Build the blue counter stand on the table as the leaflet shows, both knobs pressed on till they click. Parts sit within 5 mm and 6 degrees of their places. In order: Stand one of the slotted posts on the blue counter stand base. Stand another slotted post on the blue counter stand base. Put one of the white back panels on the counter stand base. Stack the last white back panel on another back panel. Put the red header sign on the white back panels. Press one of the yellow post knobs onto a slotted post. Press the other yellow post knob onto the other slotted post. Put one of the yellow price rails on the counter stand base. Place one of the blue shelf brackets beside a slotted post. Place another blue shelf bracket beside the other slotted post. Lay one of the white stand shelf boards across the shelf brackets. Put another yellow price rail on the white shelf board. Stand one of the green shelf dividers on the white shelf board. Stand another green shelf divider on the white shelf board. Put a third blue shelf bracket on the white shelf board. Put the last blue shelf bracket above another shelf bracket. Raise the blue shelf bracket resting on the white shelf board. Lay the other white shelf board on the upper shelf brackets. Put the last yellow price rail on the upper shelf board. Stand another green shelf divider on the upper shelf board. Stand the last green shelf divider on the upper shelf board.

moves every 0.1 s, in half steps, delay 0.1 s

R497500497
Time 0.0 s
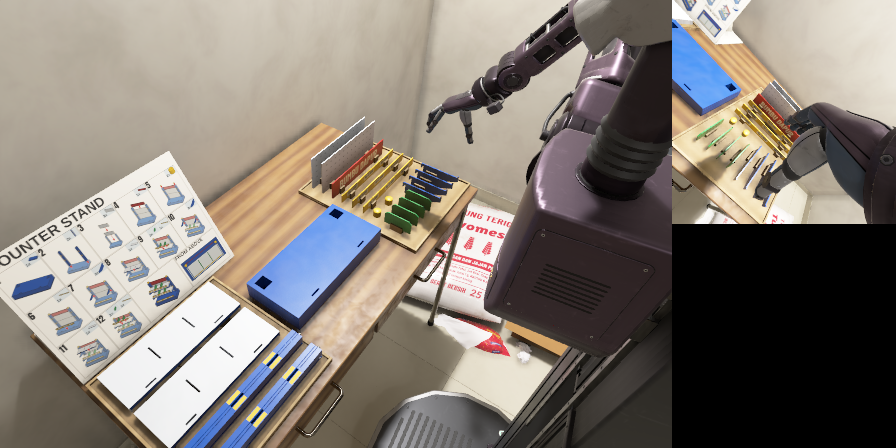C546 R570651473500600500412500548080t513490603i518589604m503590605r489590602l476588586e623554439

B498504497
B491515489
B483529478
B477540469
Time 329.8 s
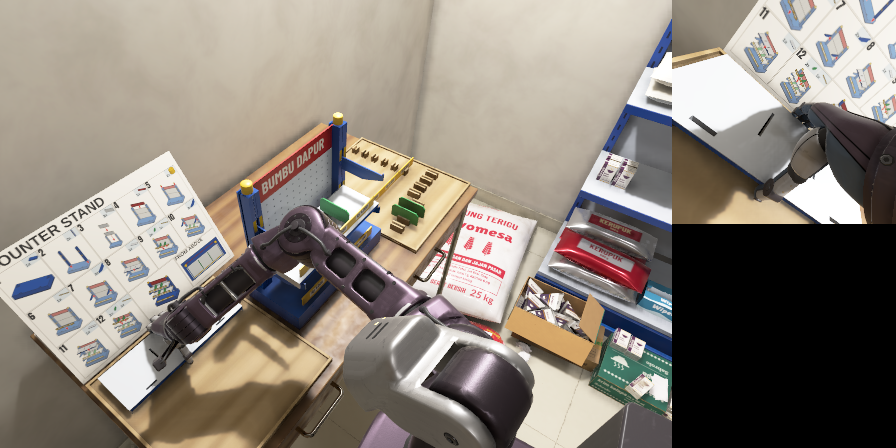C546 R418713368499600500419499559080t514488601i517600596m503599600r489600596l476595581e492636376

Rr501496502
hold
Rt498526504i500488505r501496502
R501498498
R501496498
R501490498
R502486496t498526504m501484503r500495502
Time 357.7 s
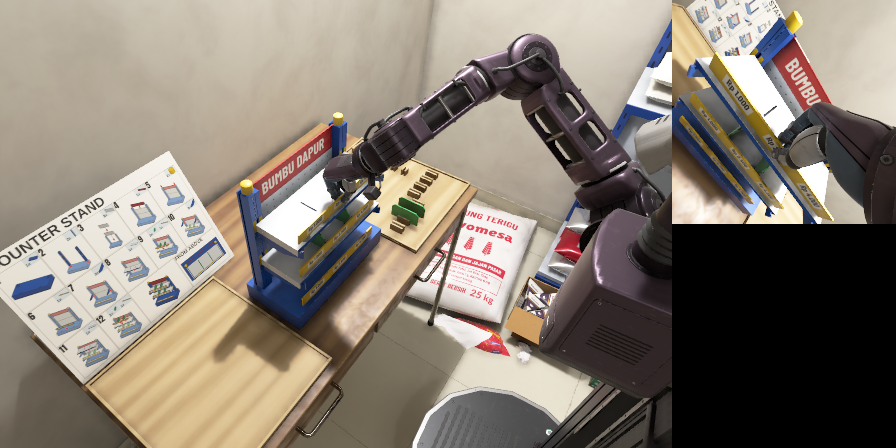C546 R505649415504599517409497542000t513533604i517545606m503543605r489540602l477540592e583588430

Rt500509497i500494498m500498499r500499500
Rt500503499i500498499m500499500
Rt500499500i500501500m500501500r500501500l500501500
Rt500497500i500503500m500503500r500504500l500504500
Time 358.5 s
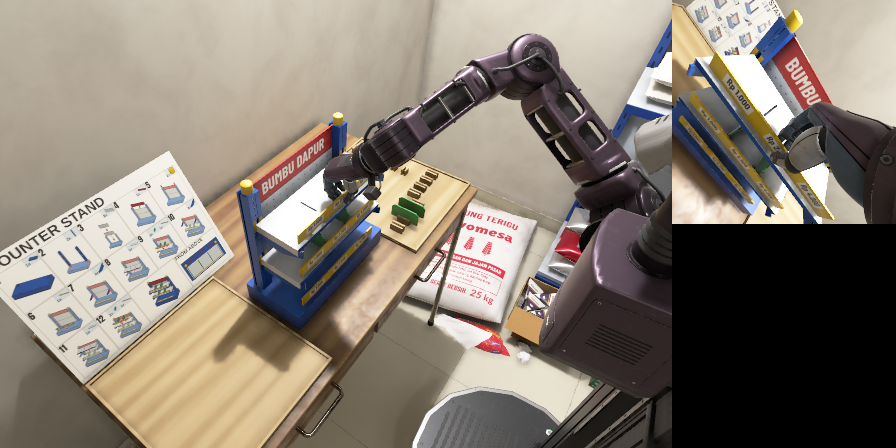C546 R505649416504599517409497542013t513526604i517552606m503550605r489547603l477548592e583588431

Ri500499500r500504500l500504500
hold
R501496498
R501492498
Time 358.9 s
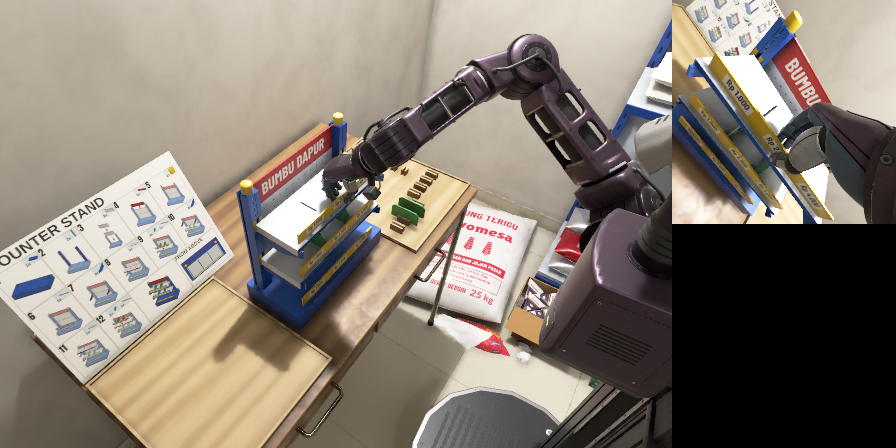C546 R505649416504599517409497542014t513526604i517553606m503553605r489553602l477554592e583588430

R501488498
R502478496
R502468496
R500466496
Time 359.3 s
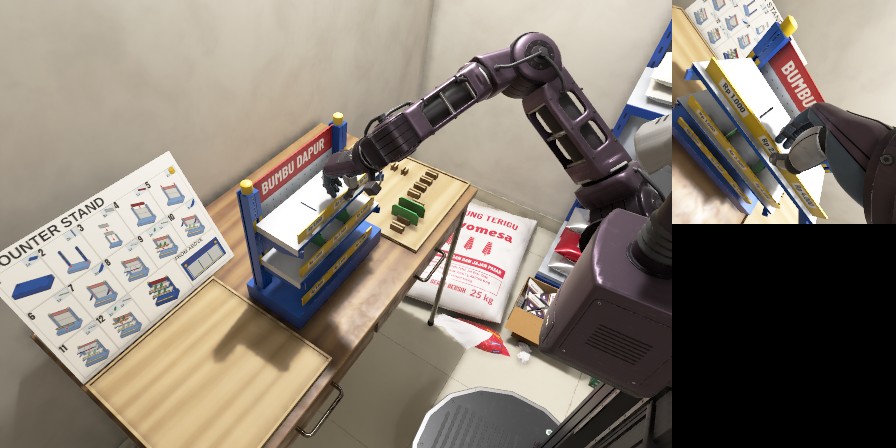C546 R505646416504599517409497542014t513526604i517552606m503553605r489553602l477554592e583587430

R500470496
R499480497
R501488498
hold
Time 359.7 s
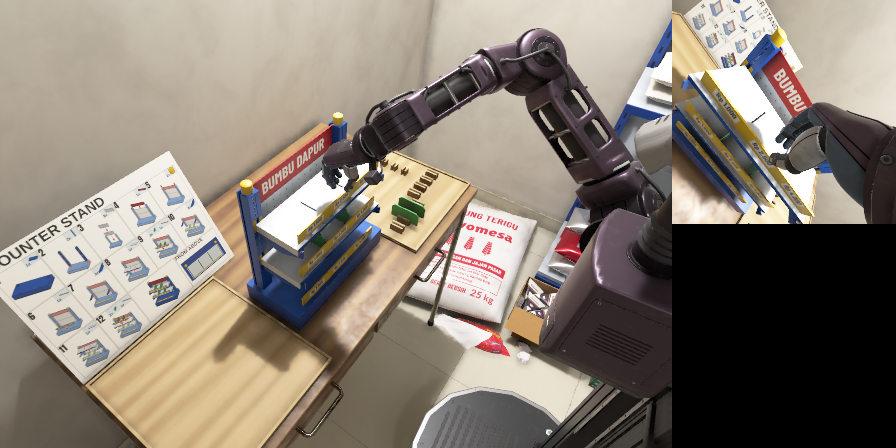C546 R505641416504599517409497542014t513526604i517552606m503553605r489553602l477554592e584586430

hold
hold
R508494517502492501500
R518490539504484500500e537500530
R530484564506474501500e557506548
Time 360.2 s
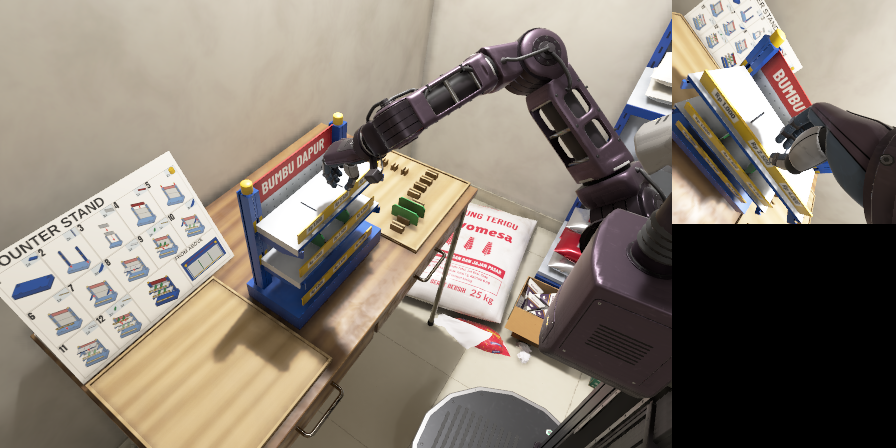C546 R505640416504599517409497541014t513526604i517552606m503553605r489553602l477554592e586586431

R540482582509468500500e572514559
R544486588509462500500e579526564
R543492585509462500500e577532559
R543500579509462500500e573538553
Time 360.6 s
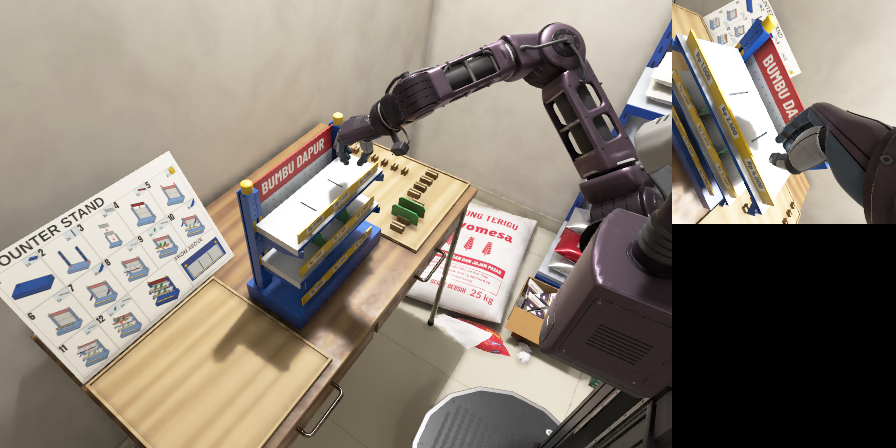C546 R513637433499597523402495519014t513526604i517552606m503553605r489553602l477554592e599588442

R544508573509460500500e569542546
R543516565509460500500
R542526558511460500500
R541536551511462500500
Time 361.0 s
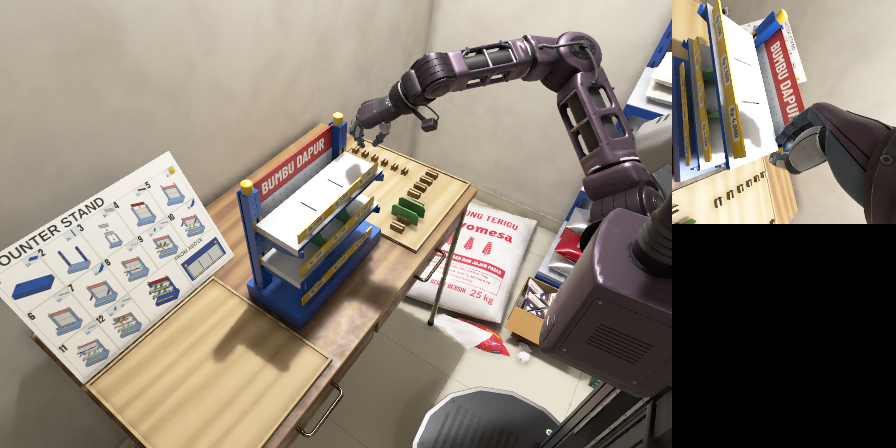C546 R521639448492596527401494492014t513526604i517552606m503553605r489553602l477554592e613597452

R539542544509462500500
R540552538510460498500
R541560531512460499500
R539566526511460500500
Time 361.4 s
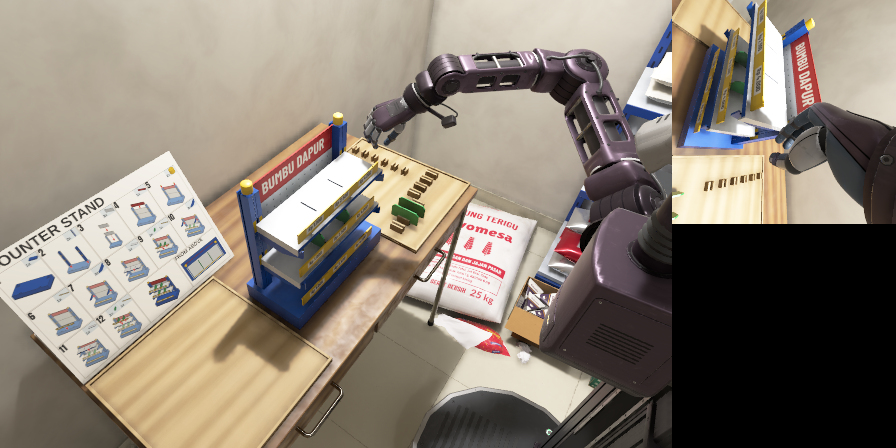C546 R529647458485594530407496465014t513526604i517552606m503553605r489553602l477554592e623608457

R537572521509462500500
R535578516509462500500e527542508
R534586513509460500500
R533590509511460500500
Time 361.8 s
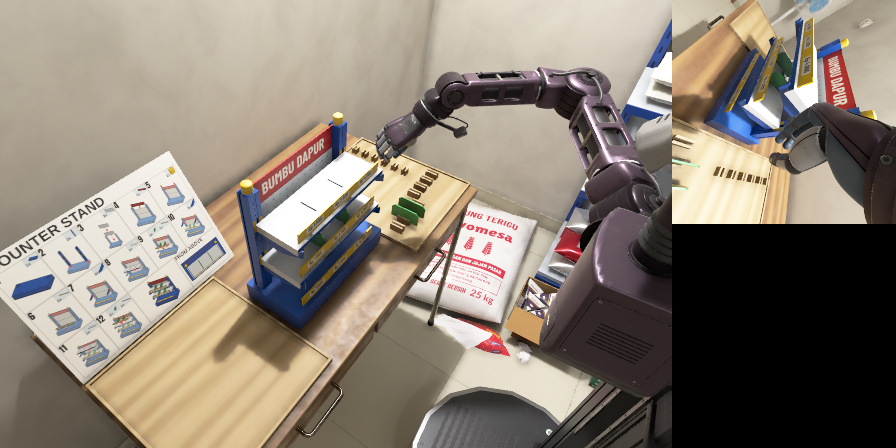C546 R537662463476592531420499441014t513526604i517552606m503553605r489553602l477554592e630618460

R532594506511460500500
R530596502510462498500
R528594502510464498500
R520580500509470500500
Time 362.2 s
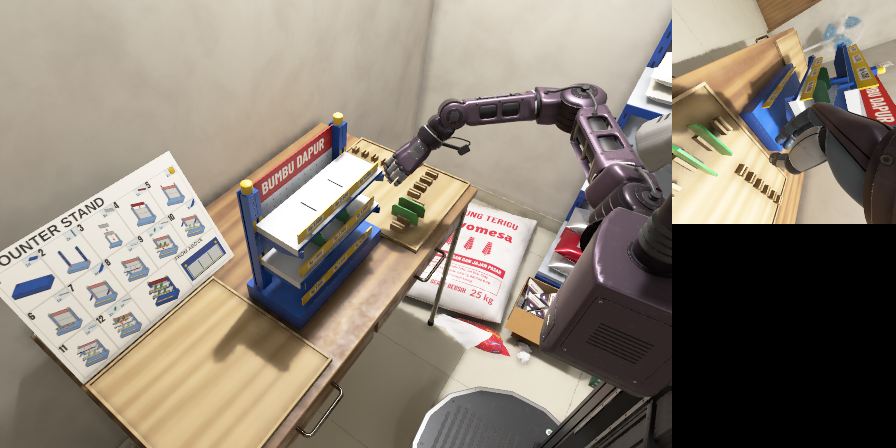C546 R542679465468590529436503423014t513526604i517552606m503553605r489553602l477554592e633627461

R516564498506478501500e495522502
R508540497502488501500e493510501
R503522497
R499510497
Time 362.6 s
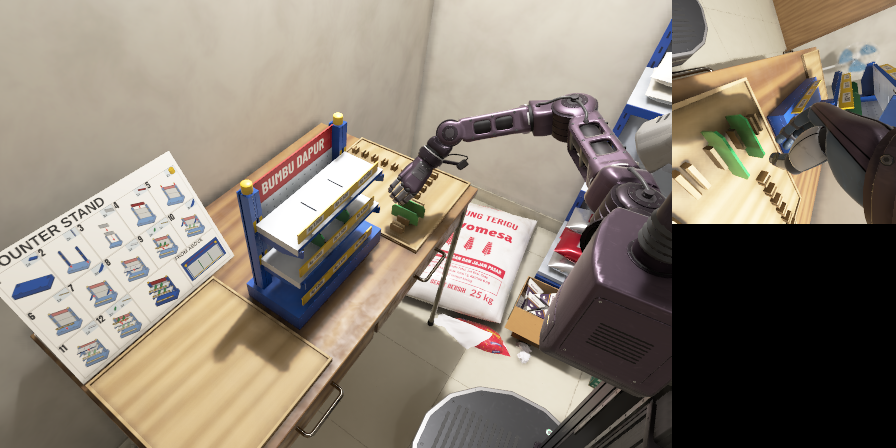C546 R546695465463589527452507412014t513526604i517552606m503553605r489553602l477554592e632632461

R499506497
hold
hold
hold
